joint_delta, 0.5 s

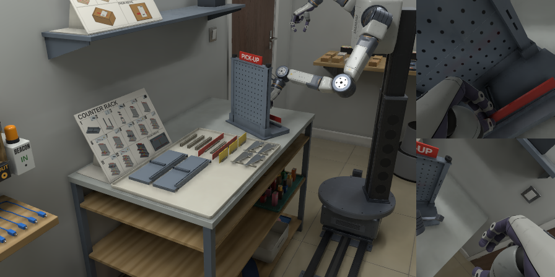R joints 122 14 -94 119 84 -90 108, 417 33 463, 0 0 -100, 100 -7 0, 32, tips 15 23 124, 24 71 125, 6 70 125, -10 40 66, -21 39 60. L joints 23 25 -36 88 -5 -86 75, 573 268 67, -1 4 -100, -71 -70 -3, 0, tips 15 -41 124, 25 -53 126, 6 -54 125, -10 -42 56, -21 -39 54. Torso joints 833. Base. Camera 518 2266 791, 16 -90 -40, -98 -17 -2

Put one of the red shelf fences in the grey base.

R500500500500500500500501t500500500i500500500m500500500l500500500 L501498500494499504500501t503481492i497510496m499510495r500500499l501500500 B500500500
